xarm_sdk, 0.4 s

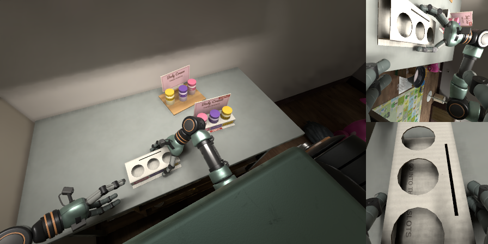R 404 -60 805, 1 69 -72, 100 -2 0, 109, tips 0 -64 146, 12 62 147, -12 62 147. L 315 108 919, 18 -87 -47, 4 -47 88, 100, tips 0 59 145, 12 -58 147, -12 -58 147. Base. Camera 117 -32 1464, 52 -26 -81, -45 -89 0
right.set_servo_cartesian([403.5, -60.1, 805.5, 179.9, -43.7, 89.1])
right.set_gripper_position(735)
right.move_thumb(0.0, -63.7, 145.6)
right.move_index(11.5, 62.4, 146.8)
right.move_middle(-11.5, 62.5, 146.8)
left.set_servo_cartesian([314.7, 107.7, 919.1, 117.8, -3.1, 10.3])
left.set_gripper_position(671)
left.move_thumb(0.0, 58.8, 145.4)
left.move_index(11.5, -57.7, 146.9)
left.move_middle(-11.5, -58.1, 146.7)
base.move(0.0, 0.0, 0.0)

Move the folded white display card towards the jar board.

right.set_servo_cartesian([403.8, -60.3, 805.6, 179.9, -43.7, 89.1])
right.set_gripper_position(566)
right.move_thumb(0.0, -50.7, 145.6)
right.move_index(11.5, 49.9, 146.9)
right.move_middle(-11.5, 50.5, 146.8)
left.set_gripper_position(672)
left.move_thumb(0.0, 59.2, 145.9)
left.move_index(11.5, -57.6, 146.6)
left.move_middle(-11.5, -58.4, 147.0)
base.move(-0.1, 0.1, 0.0)
